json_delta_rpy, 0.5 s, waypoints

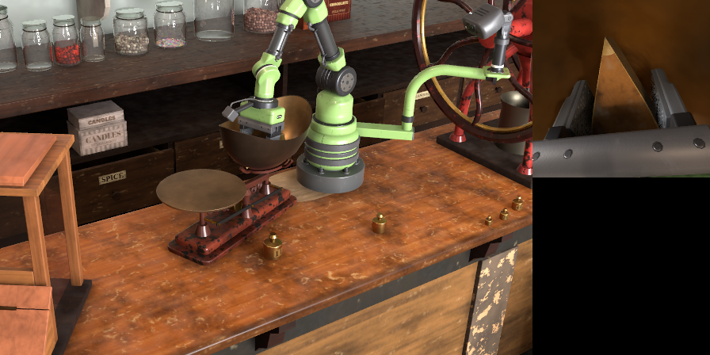R 203 -160 166, 12 -6 -99, -45 -89 0, 60. Camera 1767 87 890, -88 -13 -45, -15 99 2

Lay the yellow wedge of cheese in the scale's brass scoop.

{"arm": {"position": {"x": -7.1, "y": 3.1, "z": -18.6}, "rotation": {"roll": 0.0, "pitch": 0.1, "yaw": 0.0}, "grip": 0.75}}
